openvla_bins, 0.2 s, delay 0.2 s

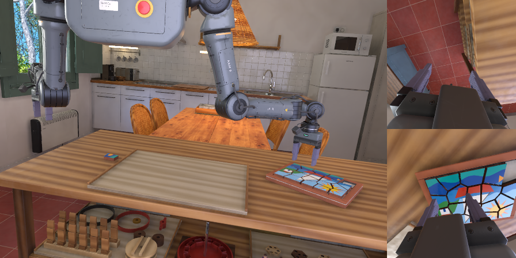R 452 126 1115, -7 97 23, 71 21 -67, 68. L -709 -62 1285, -7 97 23, 82 19 -54, 94. Base. Camera 423, 7 -97 -23

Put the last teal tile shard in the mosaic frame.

93 122 140 129 122 127 185 128 128 128 128 128 128 255 128 128 128
